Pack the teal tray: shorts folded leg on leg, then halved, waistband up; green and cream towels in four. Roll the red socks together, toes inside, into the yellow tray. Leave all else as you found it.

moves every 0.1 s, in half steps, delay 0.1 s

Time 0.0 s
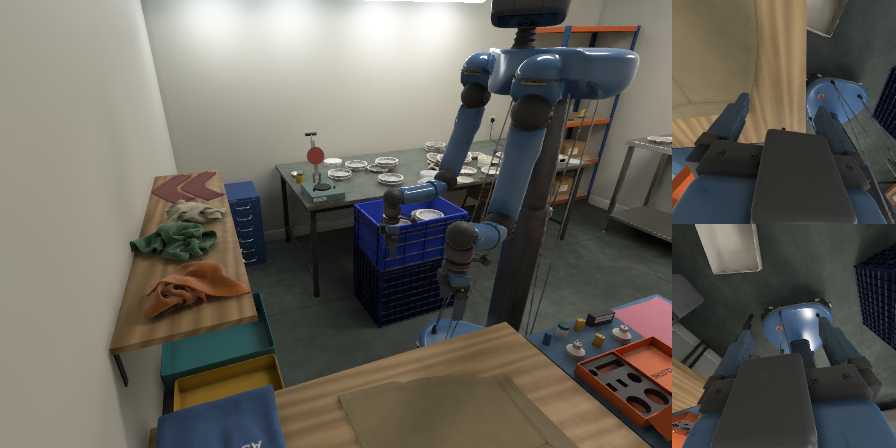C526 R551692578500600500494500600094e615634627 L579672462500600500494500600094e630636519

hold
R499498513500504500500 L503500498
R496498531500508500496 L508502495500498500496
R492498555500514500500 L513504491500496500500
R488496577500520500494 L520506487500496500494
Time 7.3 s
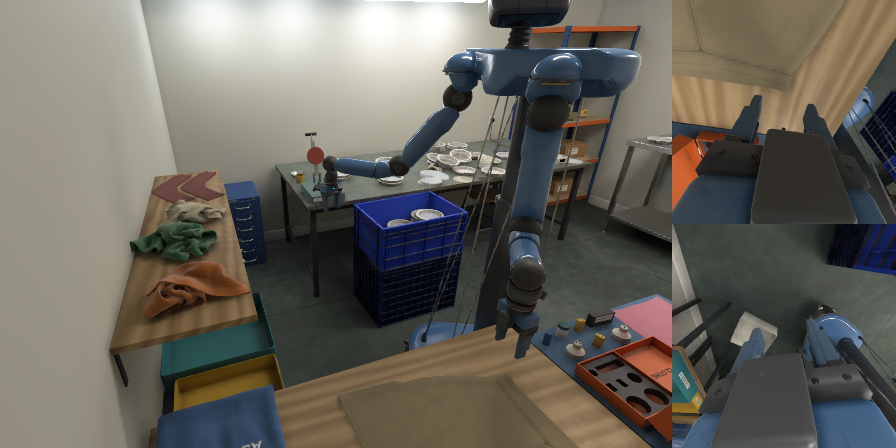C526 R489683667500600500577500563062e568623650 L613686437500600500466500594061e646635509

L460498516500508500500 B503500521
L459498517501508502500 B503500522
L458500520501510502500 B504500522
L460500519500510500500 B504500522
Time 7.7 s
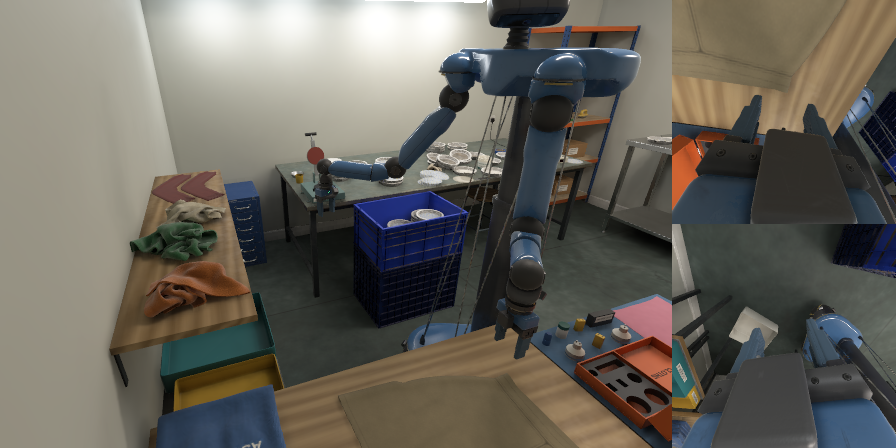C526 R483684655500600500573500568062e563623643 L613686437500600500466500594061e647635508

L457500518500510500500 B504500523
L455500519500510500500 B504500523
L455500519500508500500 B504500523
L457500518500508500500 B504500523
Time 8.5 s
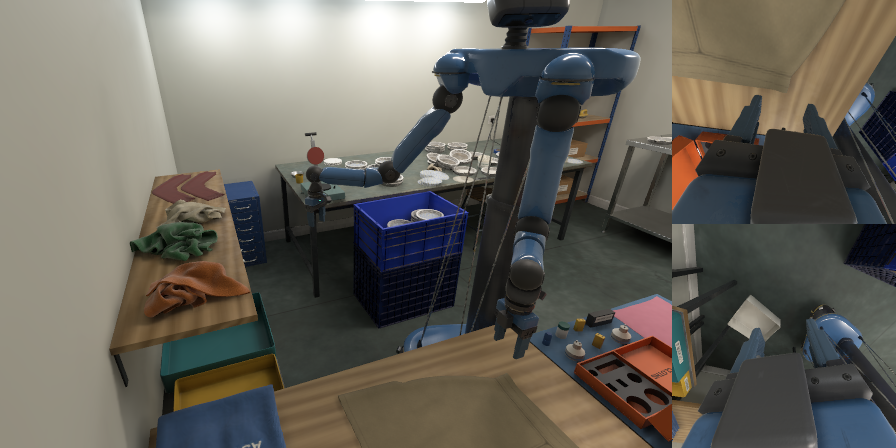C526 R473683628500600500562500578062e554623628 L612686437500600500466500594061e650634507

L454500520500510500500 B504500525
L454500520500510500500 B504500525
L454498520500510500500 B504499525
L454498520501510502500 B504499524
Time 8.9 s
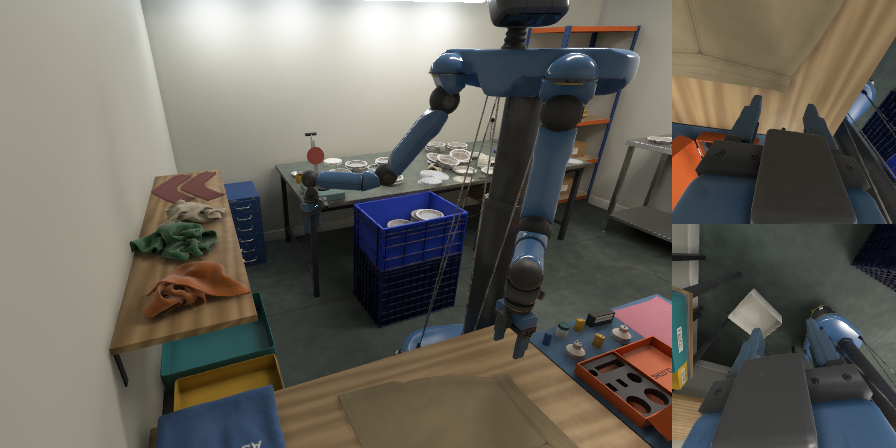C526 R469683613500600500556500583062e550623619 L612686437500600500466500594061e651634506

L454500520501510502500 B504500524
L454500520500510500500 B504500525
L454500520500510500500 B504500525
L454500520498510501500 B504500525
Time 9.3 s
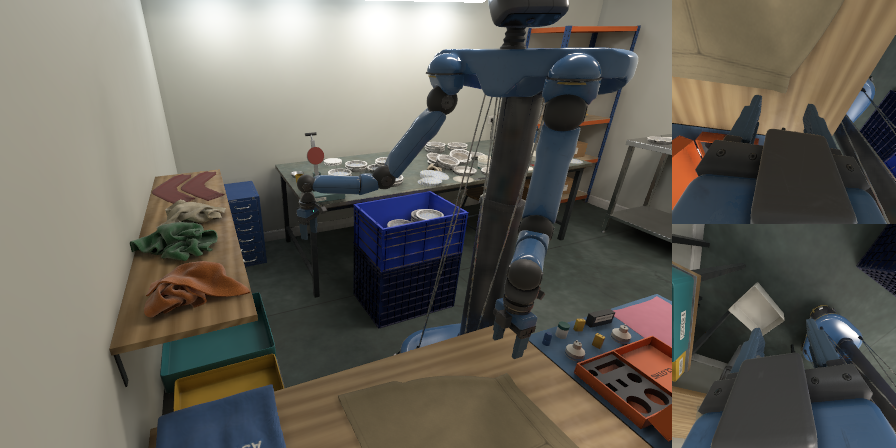C526 R467683598500600500550500587062e546623610 L612686437500600500466500594061e652633505

L454500520500510500500 B504500525
L454498520501510502500 B504500525
L452498521501510502500 B505500525
L454500520500510500500 B505500525
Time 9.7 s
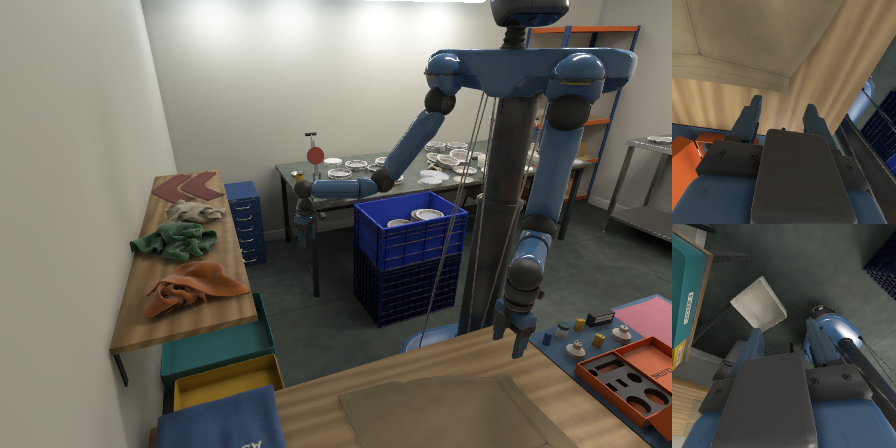C526 R465683582500600500543500590062e544623601 L612686437500600500466500594061e654632505

L454500520500510500500 B504500525
L454500520500510500500 B504500525
L455498522500510500500 B504500524
L456498521500510500500 B504500524
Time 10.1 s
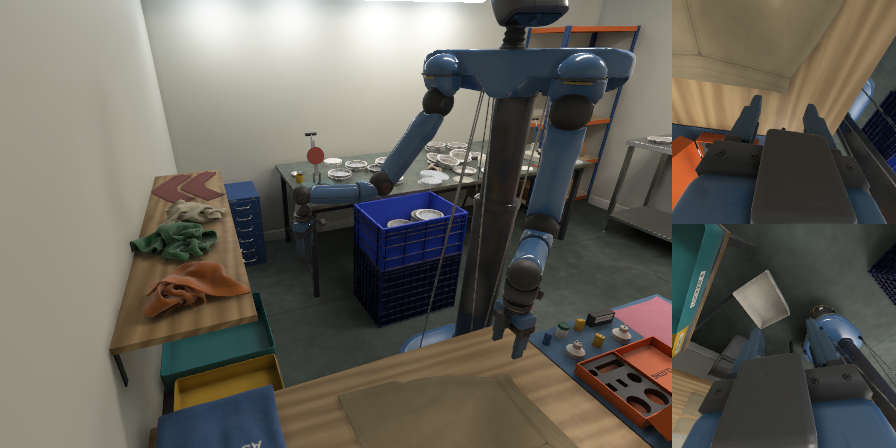C526 R465684566500600500536500593062e542623591 L611686437500600500466500594061e655631504

L454498520501510502500 B504500524
L454498520501510502500 B504500524
L455500519500510500500 B504500524
L455500519500510500500 B504500524
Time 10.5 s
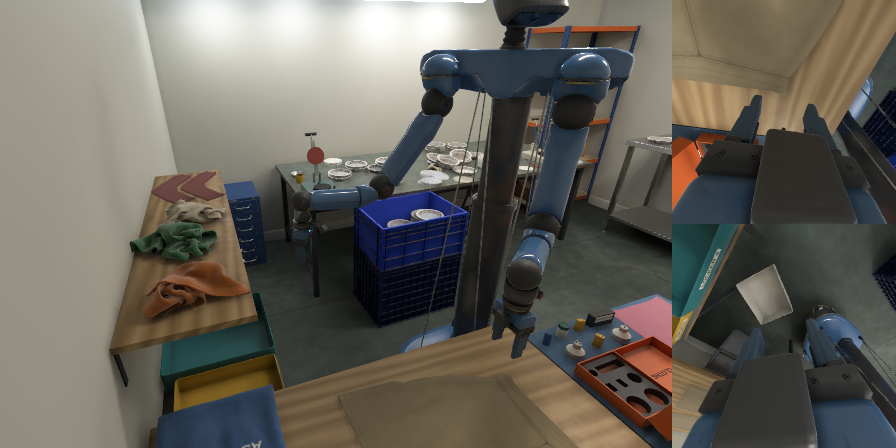C526 R466683552500600500528500596062e541623582 L611686437500600500467500594061e655630503

L455500519498510501500 B504500524
L458500520500510500500 B504500523
L458498520500510500500 B504500523
L458498520500510500500 B504500522
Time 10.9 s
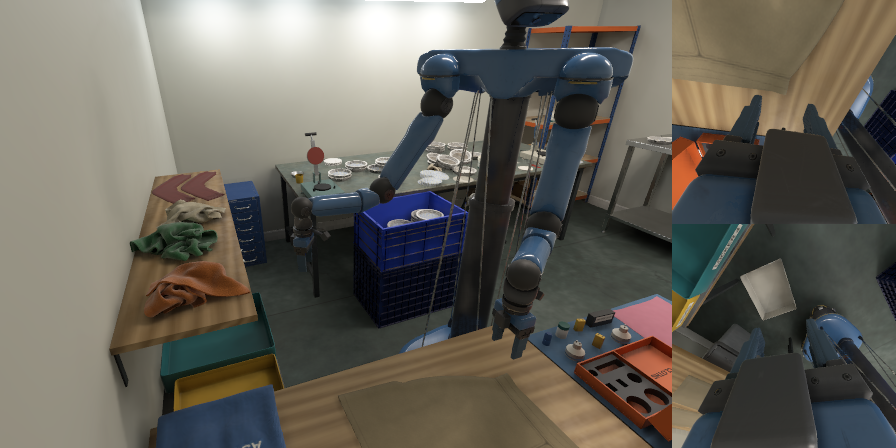C526 R468683537500600500521500598062e540623572 L611686437500600500467500594061e656629503

L458500520501508502500 B503500522
L457500518501508502500 B503500522
L460498519500510500500 B504499522
L462498519500510500500 B504499522
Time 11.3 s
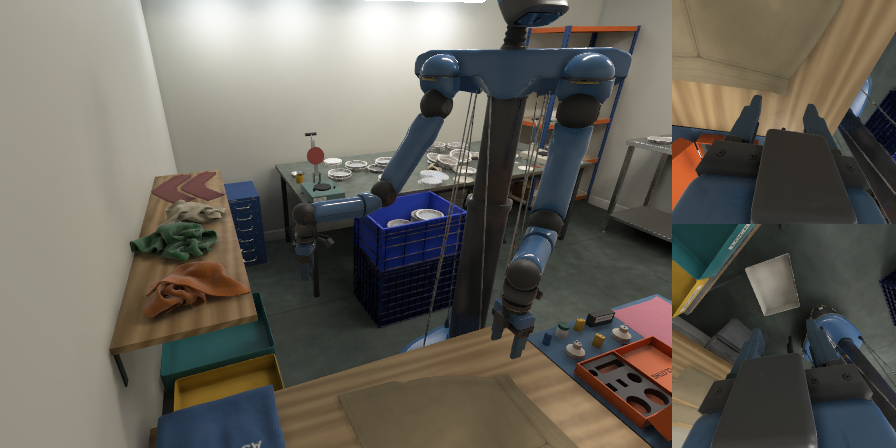C526 R471683523500600500515500599062e541623564 L610686437500600500467500594061e657627502

L461500518500508500500 B504500521
L460500516500508500500 B503500521
L462500515500508500500 B503500520
L463498517498508501500 B503500520
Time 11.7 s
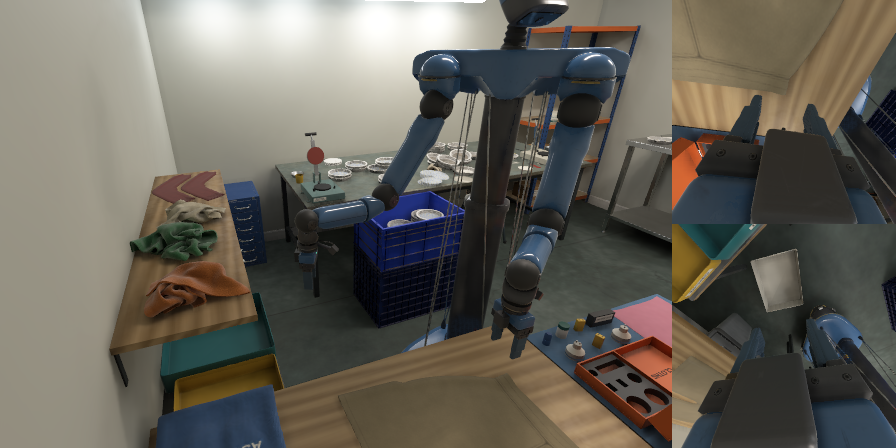C526 R474684511500600500508500600062e541623555 L610686437500600500467500595061e657626502

L464498518498508501500 B504500519
L464498518501508502500 B503500519
L465500515501508502500 B503500519
L466500514500508500500 B503500518
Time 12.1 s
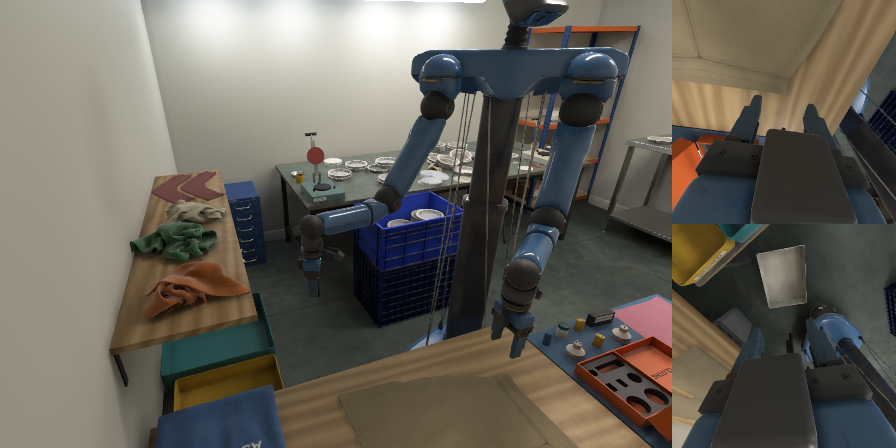C526 R478683499500600500502500600062e542623548 L610686437500600500468500595061e657625502

L469500515500506500500 B503500517
L468498513500506500500 B503500517
L469498515500506500500 B503500517
L469498515500506500500 B503500516
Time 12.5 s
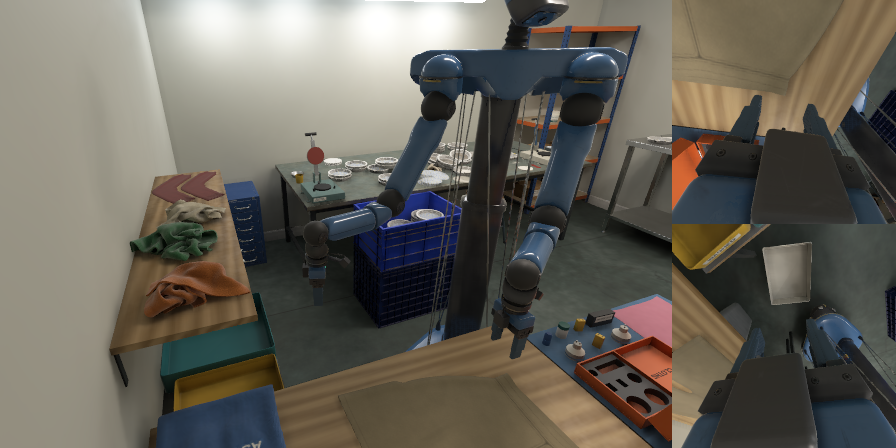C526 R483683489500600500497500600062e544623541 L610686437500600500467500595061e657623502

L471500514500506500500 B502500515
L473500513500506500500 B502500515
L474500512500506500500 B503500515
L474498512500506500500 B503500514
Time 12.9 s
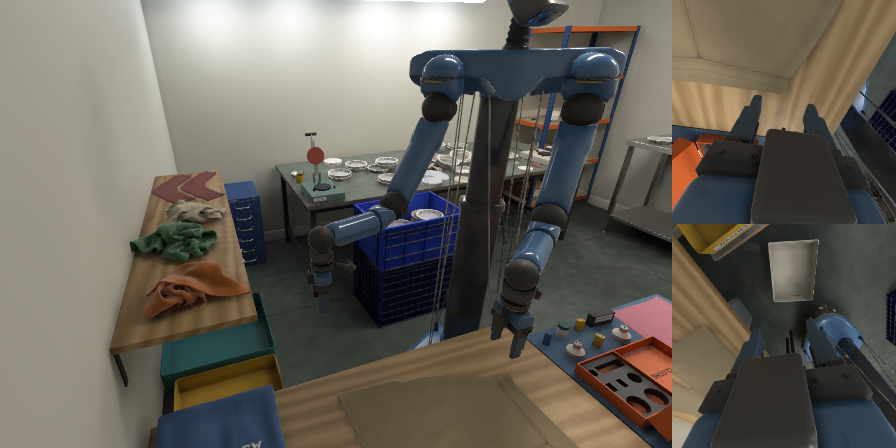C526 R487684481500600500492500600062e546623535 L610686437500600500467500594061e657622502

L474500512500506500500 B502500513
L478500510501506502500 B502500512
L478498510 B502500512
L478498510500504500500 B502500512
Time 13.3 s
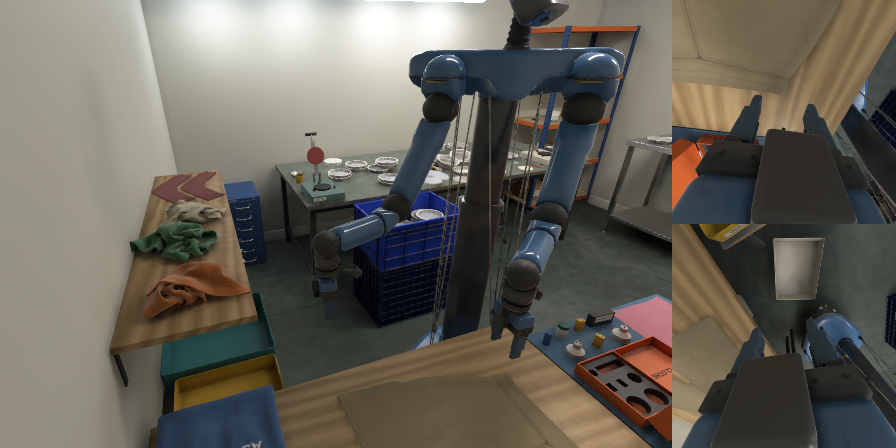C526 R491684473500600500488500599062e547623530 L610686437500600500468500595061e657621501

L480500510500506500500 B502500511
L482498509 B502500510
L481500507500504500500 B501500510
L483500506 B501500509
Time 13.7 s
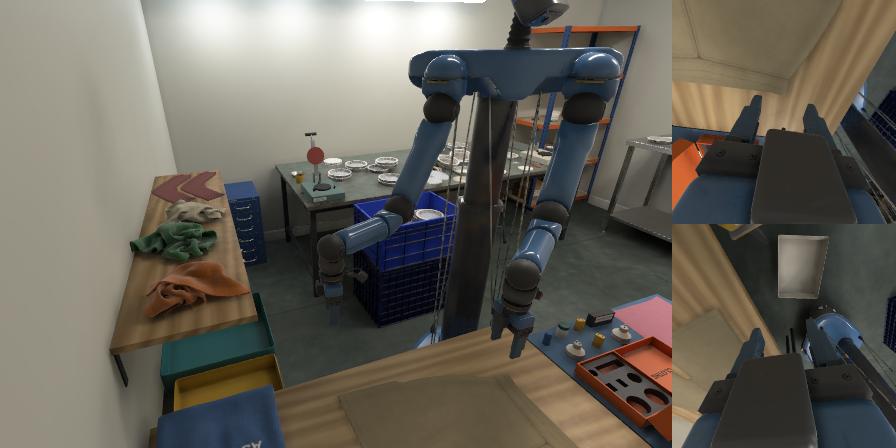C526 R494683468500600500484500599062e549623526 L610686437500600500467500595061e657619501

L485498507500504500500 B501500508
L487498509 B502500507
L488500508500502500500 B501499507
L487500506500502500500 B501499507
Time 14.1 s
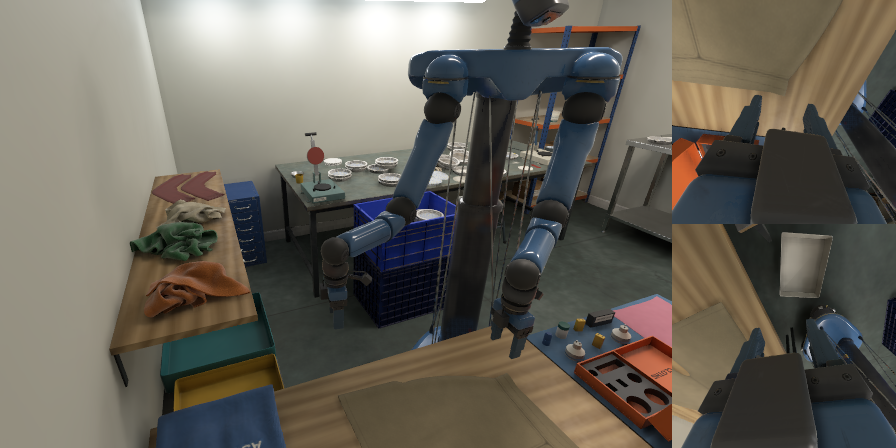C526 R497683464500600500482500598062e550623523 L610686437500600500468500595061e657618501

L489500505500502500500 B501500506
L491498504498502501500 B501501505
L492498503498502501500 B501500504
L495500503500502500500 B501500503
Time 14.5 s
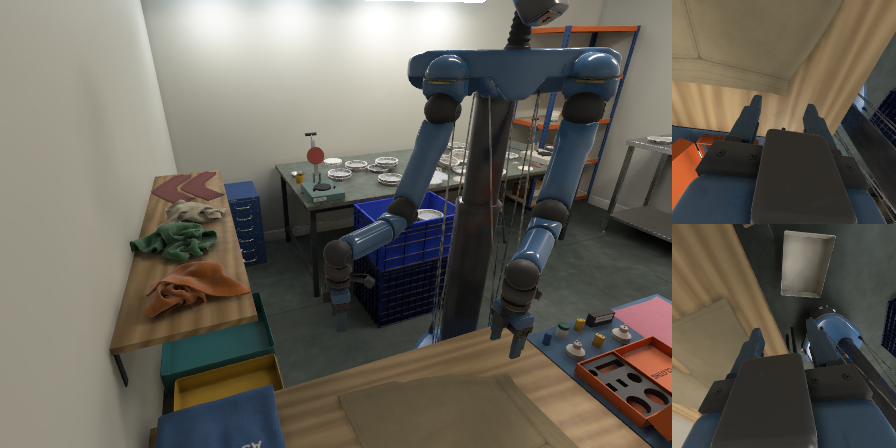C526 R498684461500600500480500598062e551623521 L610686437500600500467500595061e657618501

L495500503 B500500503
hold
L497498502 B500500501
hold
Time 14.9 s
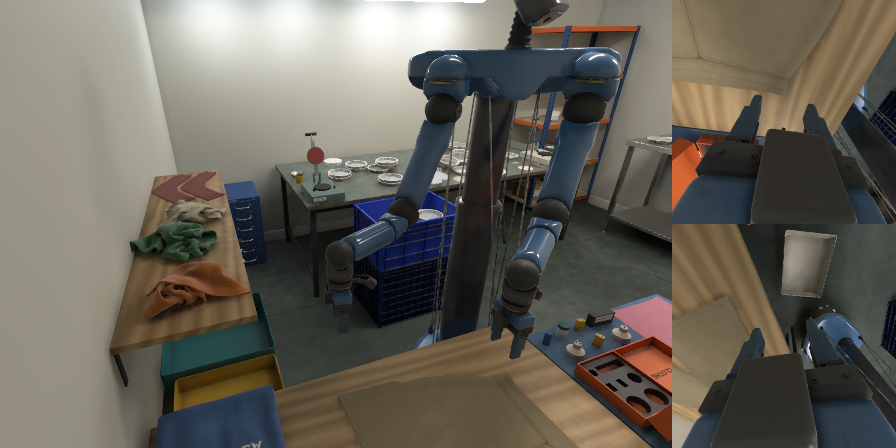C526 R499684459500600500480500598062e551623520 L610686437500600500467500595061e657618501

hold
hold
L500500500
L498500504 B501499502
L496498505500502500500 B501498505
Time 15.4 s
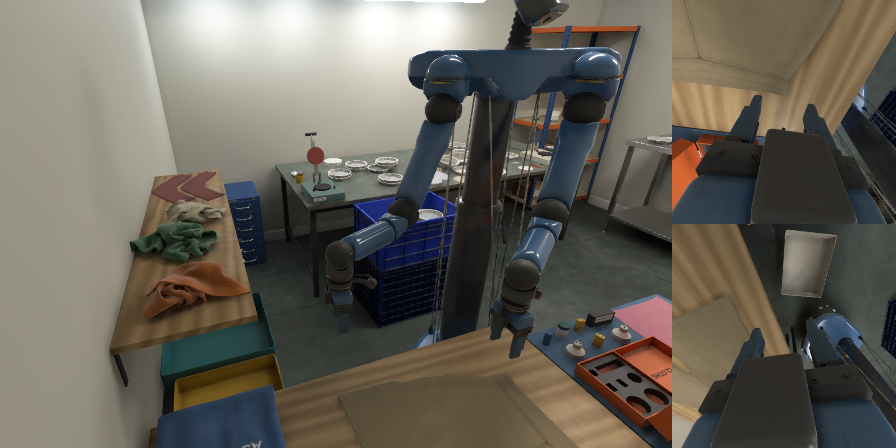C526 R499683459500600500480500598062e551623520 L610686437500600500467500595061e657618501

L494500506500504500500 B502497507
L491500508500504500500 B502496509
L489500509500504500500 B503494510
L489498509500504500500 B503493512
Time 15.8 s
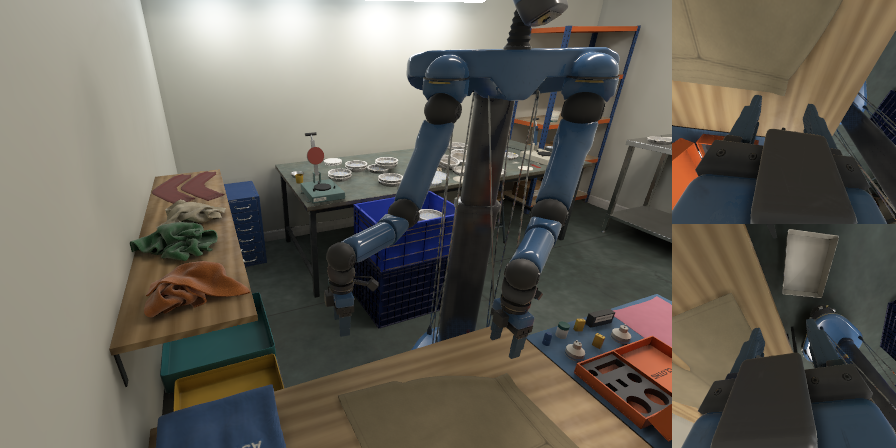C526 R500683456500600500478500597062e551623518 L610686437500600500468500595061e657618501

L487498513500506500500 B504493514
L485500514500506500500 B504493516
L486500516500506500500 B505493516
L488500515500508500500 B505492516
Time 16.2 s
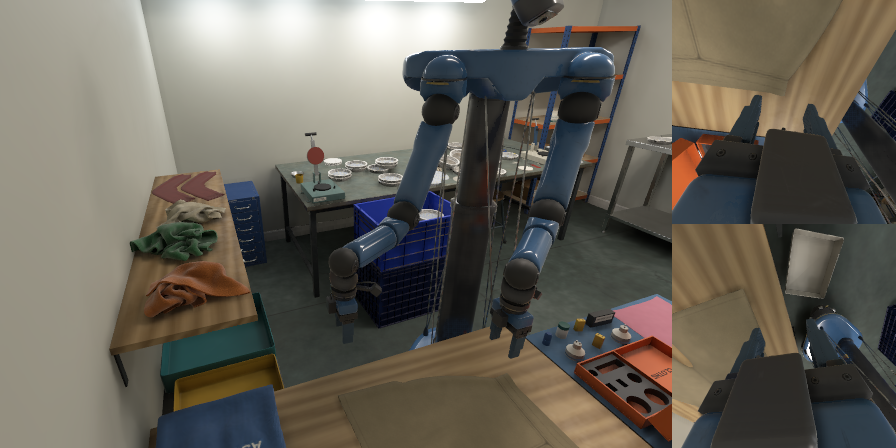C526 R502684449500600500473500596062e550623513 L609686437500600500467500594061e656618502

L486500516500508500500 B504492516
L484500515500506500500 B504492517
L485500514500506500500 B504493516
L488498515500506500500 B504493515
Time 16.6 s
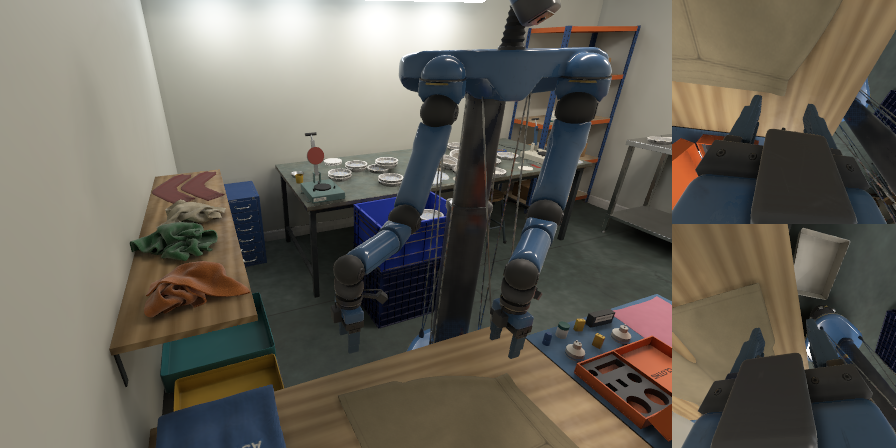C526 R505684440500600500469500595062e550623506 L609686437500600500468500595061e654619503

L490500514500504500500 B504493513
L490500511500504500500 B504494512
L491500508500504500500 B503495510
L493498507500504500500 B502496508
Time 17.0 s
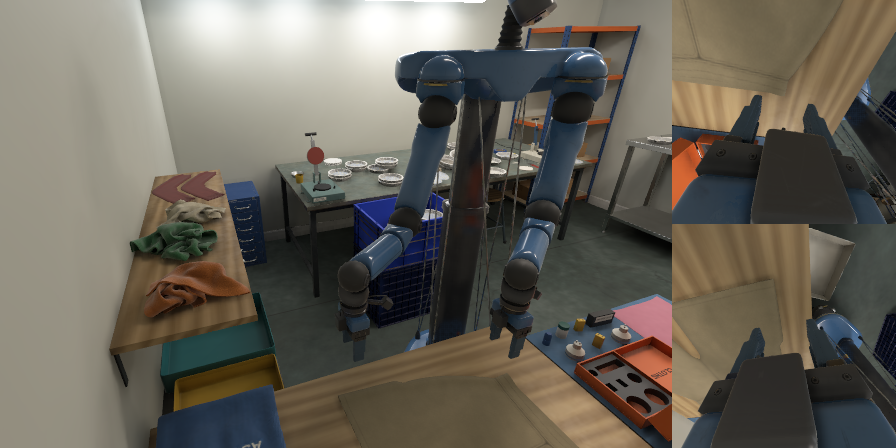C526 R508683433500600500465500594062e550623501 L609686437500600500467500594061e653620504

L494498506 B501497506
B501499504
L499498503
hold
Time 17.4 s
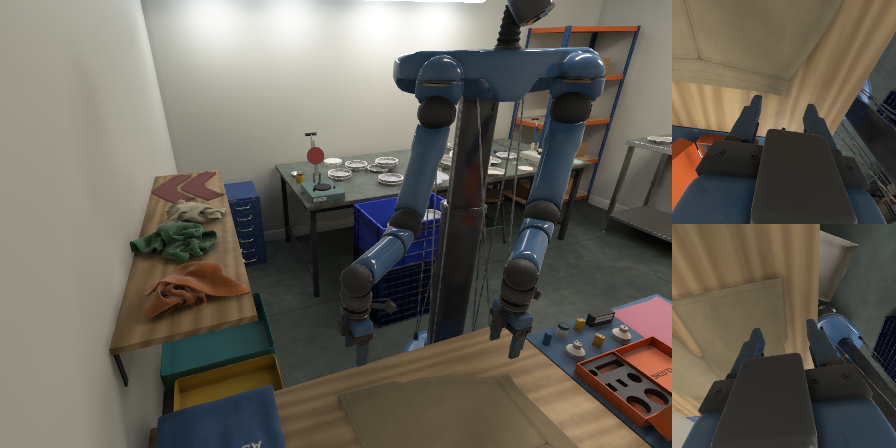C526 R509684430500600500463500593062e550623499 L609686437500600500467500594061e653620504

hold
hold
hold
hold
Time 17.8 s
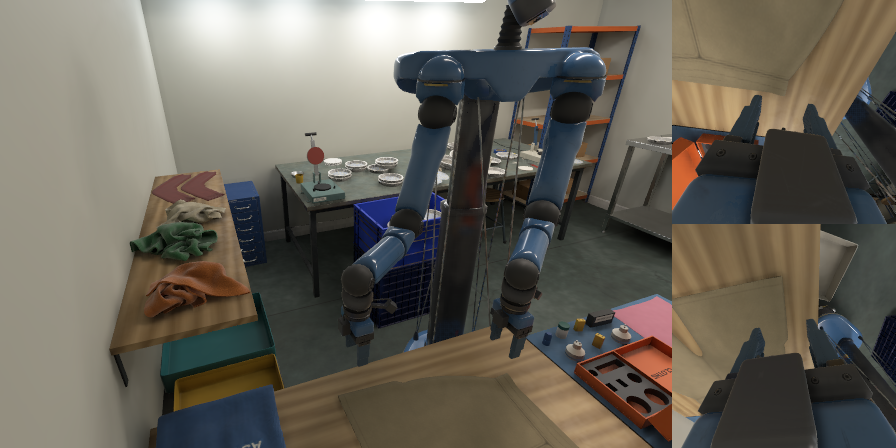C526 R510683430500600500463500593062e550623499 L610686437500600500467500594061e653620504

hold
hold
hold
hold
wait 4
